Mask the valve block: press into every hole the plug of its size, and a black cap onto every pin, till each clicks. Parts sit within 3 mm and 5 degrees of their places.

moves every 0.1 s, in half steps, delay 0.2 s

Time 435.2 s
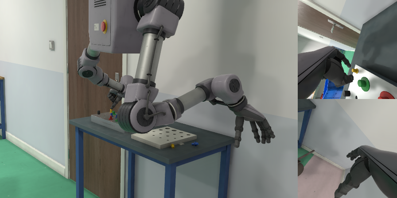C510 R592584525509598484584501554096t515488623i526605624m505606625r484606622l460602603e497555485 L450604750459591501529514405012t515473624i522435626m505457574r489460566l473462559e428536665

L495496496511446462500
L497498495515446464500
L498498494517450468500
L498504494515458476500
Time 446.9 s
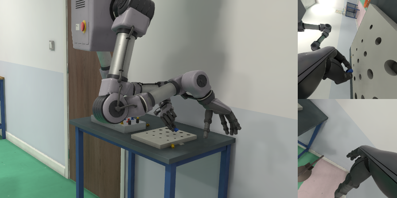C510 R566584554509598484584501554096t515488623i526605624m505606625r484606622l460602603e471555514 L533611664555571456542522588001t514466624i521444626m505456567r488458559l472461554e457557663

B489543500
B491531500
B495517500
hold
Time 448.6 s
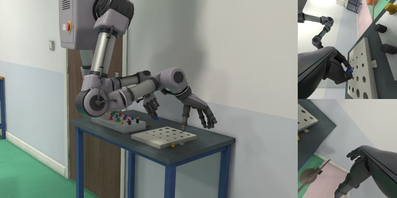C510 R552584569509598484584501554096t515488623i526605624m505606625r484606622l460602603e457555529 L512600683552582474519519596000t514466624i521444626m505456567r488458559l472461554e424560677

L437492531507446541500t503489497i499511496r500499498l500499498
L438496533501448539500i499511496
L439498534497446540500m500500499
L438500537493446540500
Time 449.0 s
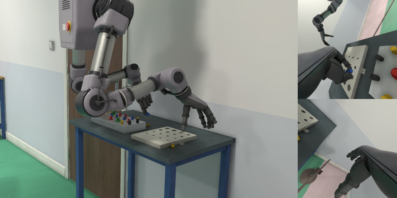C510 R552584569509598484584501554096t515488623i526605624m505606625r484606622l460602603e457555529 L498598690532595496477512597000t513465624i521445626m505455564r488457557l472460551e409558679

L438500537490446540500
L438500537486448537500
L438500540482446538500
L436500541478446536500
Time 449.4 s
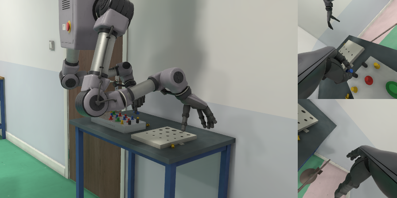C510 R552584569509598484584501554096t515488623i526605624m505606625r484606622l460602603e457555529 L484598698505600498440505580000t513465624i521445626m505455563r488457556l472460551e396552688

L438502540476448532500
L434502542472448530500
L434502542470448527500
L433502543468446525500t503490497i499510496
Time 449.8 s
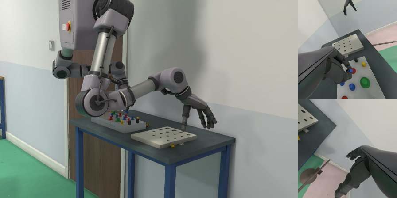C510 R552584569509598484584501554096t515488623i526605624m505606625r484606622l460602603e457555529 L469598706483595476412496547000t513465624i521445626m505455563r488457556l472460551e383537703

L433504543466446522500t503491497i499509496
L430504542463446516500t503495498i500505498
L431508544461446513500m500500502r500501501l500501501
L434514542463450509500m500501503r500501502l500501502
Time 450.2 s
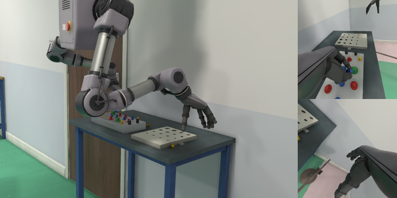C510 R552584569509598484584501554096t515488623i526605624m505606625r484606622l460602603e457555529 L456598713482585450402489517000t513465624i521445625m505455563r488457556l472460551e375514718

L442524535465454505500t502494499
L457536522475468502500
L476542511486484500500
L494530502496494500500
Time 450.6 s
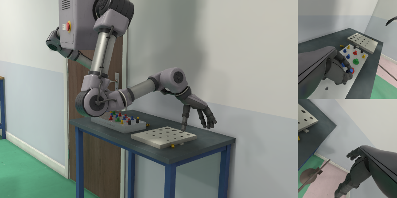C510 R552584569509598484584501554096t515488623i526605624m505606625r484606622l460602603e457555529 L444601721499569427402483486001t514466624i521444626m505456566r488458558l472461553e374511719

L500512500498498501500
Lt501494498m500500501r500501501l500500501
hold
hold
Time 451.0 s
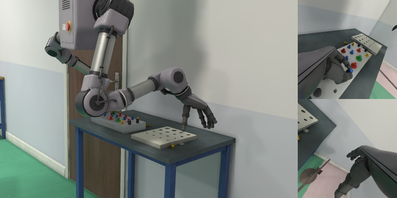C510 R552584569509598484584501554096t515488623i526605624m505606625r484606622l460602603e457555529 L442606721502565424403482482001t514466624i521444626m505456566r488458558l472461553e374516716

hold
hold
hold
hold
L501500497
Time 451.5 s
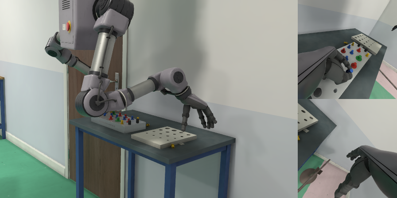C510 R552584569509598484584501554096t515488623i526605624m505606625r484606622l460602603e457555529 L442606721502565424403482482001t514466624i521444626m505456567r488459559l472461554e374516716

hold
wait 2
L500504500
L502508499
L502512499
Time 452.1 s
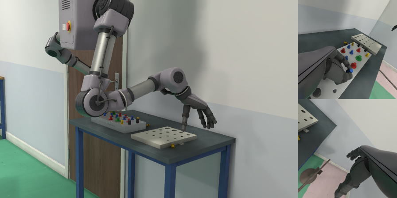C510 R552584569509598484584501554096t515488623i526605624m505606625r484606622l460602603e457555529 L442606721502565424403482482001t514466624i521444626m505456567r488459559l472461554e374516716

L502516499
L500516500
L500512500
L501506502
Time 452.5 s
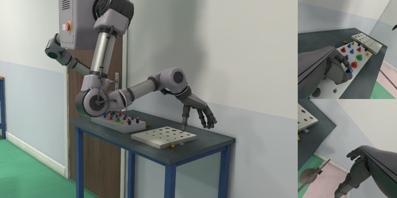C510 R552584569509598484584501554096t515488623i526605624m505606625r484606622l460602603e457555529 L443609721502565424403482482001t514466624i521444626m505456567r488459559l472461554e375520713

hold
Lt502493498
Lt502492498i500507498m500500499r500499499l500500499
Lt501491497i499508497m500499498l500500498
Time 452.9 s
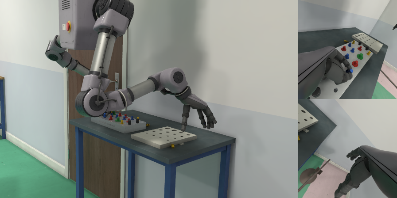C510 R552584569509598484584501554096t515488623i526605624m505606625r484606622l460602603e457555529 L443610721502565424403483482001t514466624i521444626m505456566r488459559l472461554e375521713

Lt501492498r500499498
Lt501495499i499505498
L501502502m500500501r500500501l500500501
L500502504t502494499i500504499
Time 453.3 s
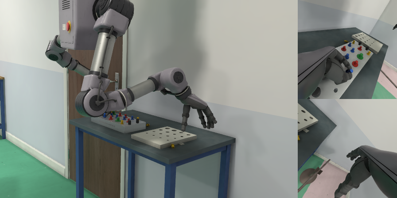C510 R552584569509598484584501554096t515488623i526605624m505606625r484606622l460602603e457555529 L443610721502565424403482482001t513466624i521445625m505455565r488458557l472461552e375521713

L500504504
L500504504t502493498i500506498m500500501
L502504503t501492498i499508497
L503502501t501491497i499509496m500500499r500500499l500500499
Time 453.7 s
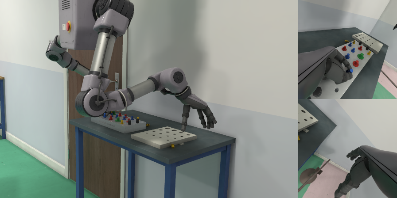C510 R552584569509598484584501554096t515488623i526605624m505606625r484606622l460602603e457555529 L442611722502565424403482482001t514466624i521444626m505456565r488458559l472461553e376522713

Lr500500498
Lt502490497i499509497m500499498l500499498
Lt502492498i500507498
L502502499t501497499i500502499m500500501r500500501l500500501
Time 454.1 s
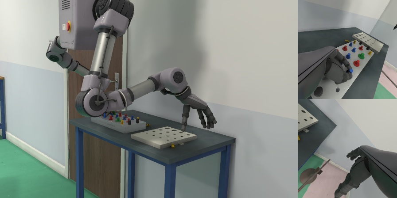C510 R552584569509598484584501554096t515488623i526605624m505606625r484606622l460602603e457555529 L443611722502565424403482482000t513466624i521445625m505456564r488458557l472461552e376523713

Lt500501500i500500499
L502504499i500499500
Lt500501500i500499500
Li500499500
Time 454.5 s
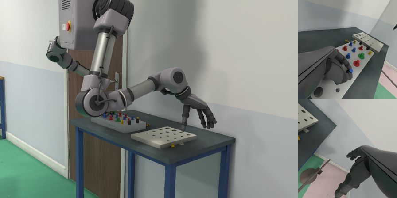C510 R552584569509598484584501554096t515488623i526605624m505606625r484606622l460602603e457555529 L443611722502565424403482482002t513467624i521444625m505456564r488458558l472460553e376523712

L501498497500502500500t500503500i500497500
L502482499503506501500t501507500i501492500m500500502r500501502l500501502
L502466499507514500500t501506500i501492500m500500506r500501505l500502504
L504468502513530499500t501503500m500500507r500501505l500501504
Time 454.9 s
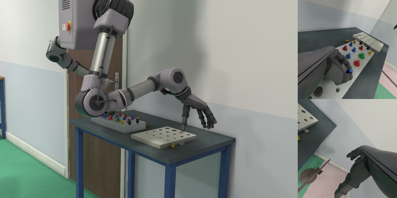C510 R552584569509598484584501554096t515488623i526605624m505606625r484606622l460602603e457555529 L443611722502566425403483483005t513469624i521441625m505456565r488458558l472460553e376521713

L504480500519546497500t501500500m500500506r500501505l500501504
L508488497525554494500m500500504
L505492497528558492500r500501502
L503494501526558488500l500500501
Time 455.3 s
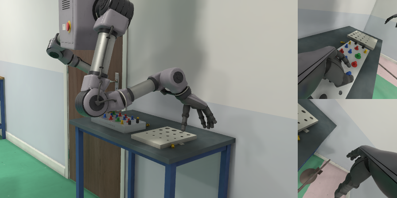C510 R552584569509598484584501554096t515488623i526605624m505606625r484606622l460602603e457555529 L443606722486574434401485505013t515473624i522434625m505456572r489460564l473462558e377519716

L504494500525560487500r500500501
L503494498524560482500
L501494497522560479500
L499496498519560478500
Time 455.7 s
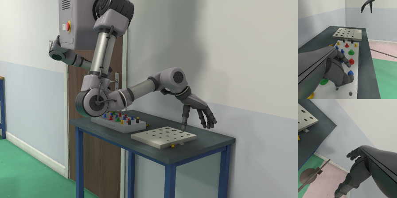C510 R552584569509598484584501554096t515488623i526605624m505606625r484606622l460602603e457555529 L443605723470586460410489543013t515473624i522434625m505456574r489460566l473462559e379522716

L499496498517558478500
L499496498513560475500
L497496499510558475500
L498496501507556474500
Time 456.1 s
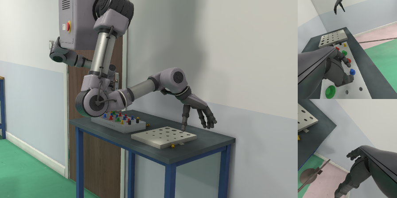C510 R552584569509598484584501554096t515488623i526605624m505606625r484606622l460602603e457555529 L443604724473595484434494575013t515473624i522434625m505456574r489460566l473462559e380523715

L498496501505552475500
L497502502503542479500
L497510502502530485500
L497520499500516493500
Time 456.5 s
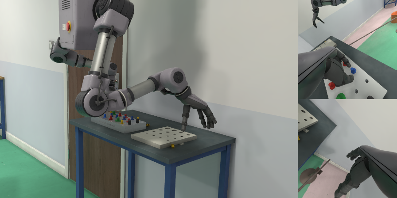C510 R552584569509598484584501554096t515488623i526605624m505606625r484606622l460602603e457555529 L443603725488599497468499595013t515473624i522434625m505456574r489460566l473462559e380524715

L500526496
L500528493
L497530495
L495528496i500497502
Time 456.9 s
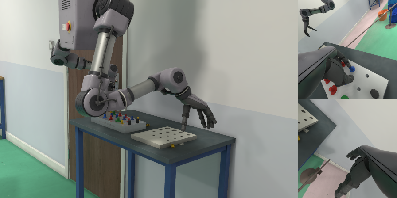C510 R552584569509598484584501554096t515488623i526605624m505606625r484606622l460602603e457555529 L443607724493600497478501598012t515473624i522436624m505456574r489460566l473462559e382529712

hold
L496526500i500494504
Li501493504
Li501492504
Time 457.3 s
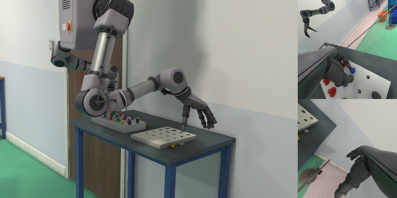C510 R552584569509598484584501554096t515488623i526605624m505606625r484606622l460602603e457555529 L443607723493600496478502598011t515473624i522438623m505456574r489460566l473462559e382529711

Li501491504
Li501490504
Li501490504
L494526499i501489504
L496508498
L500488496506496501500i501488503
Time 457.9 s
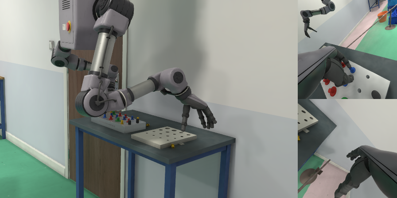C510 R552584569509598484584501554096t515488623i526605624m505606625r484606622l460602603e457555529 L443607724493600496478502598011t515473624i522437625m505456574r489460566l473462559e382529712

L523472492504484507500
L552462495501470513500i500503498
L584478498499454520500i499507498
L603504494495444522500i499507498
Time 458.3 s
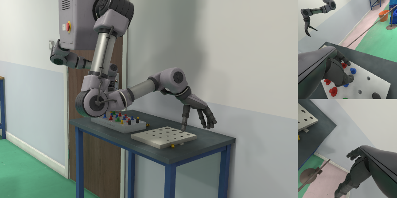C510 R552584569509598484584501554096t515488623i526605624m505606625r484606622l460602603e457556529 L446603723490599497471499596017t515473624i523426628m505456574r489460566l473462559e382527714

L612516490492438524500
L614516493489436524500
L612516497486438523500
L612516497483436522500
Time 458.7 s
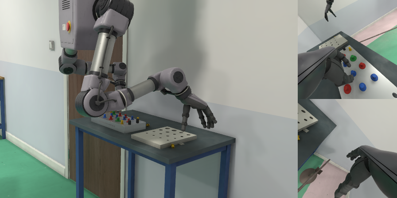C510 R552584569510598483584501554096t515488623i526605624m505606625r484606622l460602603e457555529 L469603721476596483432495573013t515473624i522434626m505456574r489460566l473462559e401544705

L611518495481436519500
L609520497482436516500
L600528498481440515500
L589536498482446509500
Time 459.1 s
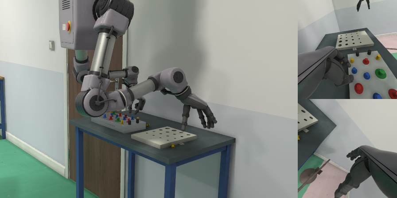C510 R552584569510598483584501554096t515488623i526605624m505606625r484606622l460602603e457555529 L489606720474589462410492542013t515473624i522434626m505456574r489460566l473462559e421551700

L560544497487464506500
L528548499495482503500
L507534500500492500500
hold
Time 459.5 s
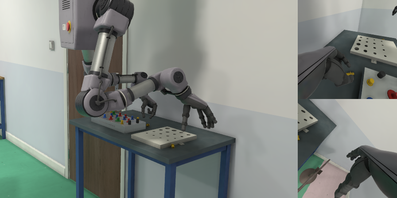C510 R552584569510598483584501554096t515488623i526605624m505606625r484606622l460602603e457555529 L505613718482582445402488513013t515473624i522434626m505456574r489460566l473462559e434552697

L498502501
hold
hold
hold
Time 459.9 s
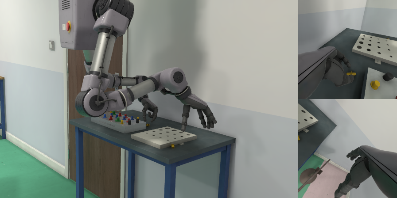C510 R552584569509598484584501554096t515488623i526605624m505606625r484606622l460602603e457555529 L506616718484582445401488511013t515473624i522434626m505456574r489460566l473462559e434552697

hold
L501512502
L501524502
L502530503500502500500
L502526503
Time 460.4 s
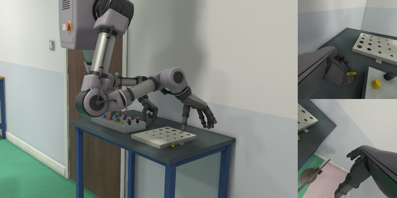C510 R552584569509598484584501554096t515488623i526605624m505606625r484606622l460602603e457555529 L506618718484582445401488511013t515473624i522434626m505456574r489460566l473462559e435552697

L501516502
hold
hold
Li500499500
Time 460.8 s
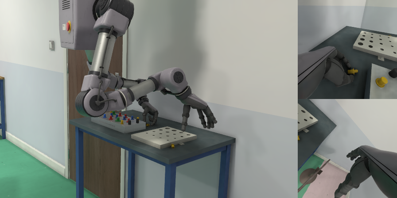C510 R552584569509598484584501554096t515488623i526605624m505606625r484606622l460602603e457555529 L506622719484582445401489512012t515473624i522435626m505456574r489460566l473462559e438551697

Lt500499500i500502500
Lt500496500i500505500
Lt500495500
Lt500495500i500506500
Lt500496500i500505500
Lt500495500i500506500
Lt499495500i499506500
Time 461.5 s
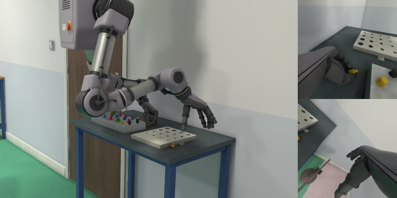C510 R552584569509598484584501554096t515488623i526605624m505606625r484606622l460602603e457555529 L506622719484582445401488512006t516469625i522441626m505456574r489460566l473462559e438551697

Lt499494500i499506500
Lt500496498i500504498
Lt500491497i500507496m500500499r500500498l500500499
Lt500487495i499511494m500500497r500500497l500500497
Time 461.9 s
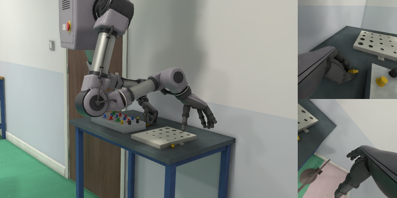C510 R552584569509598484584501554096t515488623i526605624m505606625r484606622l460602603e457555529 L506622719483582445401488512002t516467626i521445627m505456574r489460566l473462559e438551697

Lt500486496r500500497
L497498499i499510496m500500497r500500497l500500498
L491482501506496498500t501487496m500500497r500500497l500500498
L482460505511492495500m500500497r500500497l500500498
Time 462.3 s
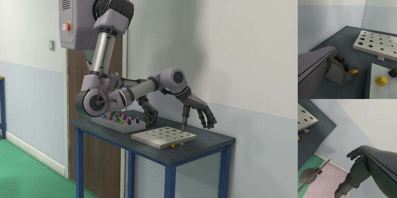C510 R552584569509598484584501554096t515488623i526605624m505606625r484606622l460602603e457555529 L506622719483582445401488512000t515466624i521446625m505456571r489460563l473462556e438551697

L470436505517486494500t503492498i499507498m500500497r500500497l500500498
L461420506525482494500t503491497i499509497m500500497r500499497l500499498
L447426506533476493500t503490497i499511496m500500497l500499498
L433438507541470490500t503488497i499512495m500500497r500499498l500499498
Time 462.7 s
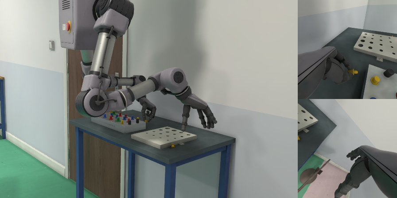C510 R552584569509598484584501554096t515488623i526605624m505606625r484606622l460602603e457555529 L502612720490587453401490504000t514466624i521445626m505456567r489460559l473462554e419553695

L424454508547466491500r500499498l500499498
L424468508549466495500m500499498
L429480507551466498500r500499499l500499499
L429486507550464501500
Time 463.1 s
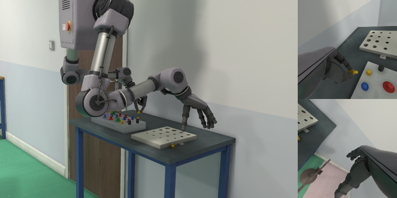C510 R552584569509598484584501554096t515488623i526605624m505606625r484606622l460602603e457555529 L487600724502599485403499478000t514466625i521446626m505456563r488458556l472461551e390549690

L428492510553464504500
L429496512553464509500
L429500512552464512500
L431504511550464515500
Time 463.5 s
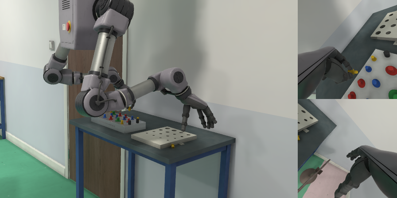C510 R552584569509598484584501554096t515488623i526605624m505606625r484606622l460602603e457555529 L474598727501599517410508458000t514466625i521446626m505455563r488457556l472460551e379549670

L429506512551464520500t504488496
L432506513550464523500
L432506513549464525500
L435508513545466526500
